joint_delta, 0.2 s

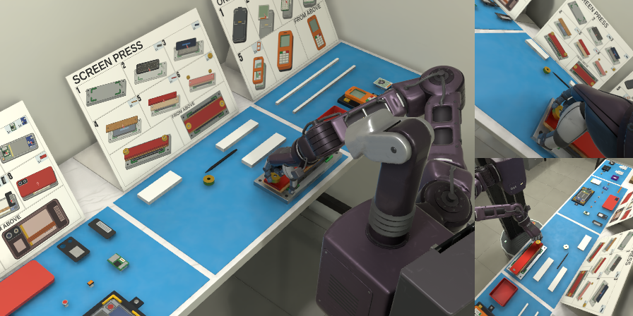R joints 108 53 -117 130 52 -60 77, 454 -125 53, 0 0 -100, 97 23 0, 33, tips 12 6 104, 14 67 105, 5 36 62, -8 34 56, -17 33 50. Torso joints 548. Base. Camera -380 608 1105, 61 -44 -66, -59 -81 0

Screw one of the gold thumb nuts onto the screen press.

R500512497469512522464504t500500500i498508500m500500500r500500500l500500499 B500500500
